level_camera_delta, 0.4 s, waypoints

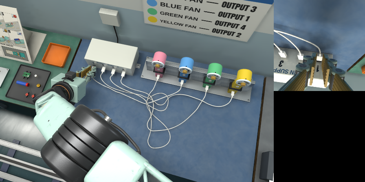R -314 1006 477, 21 69 69, -96 1 29, 15. Base. Camera 1060, -8 94 34, 100 9 0

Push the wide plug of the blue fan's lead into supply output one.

R502499509501500500493 B500500500
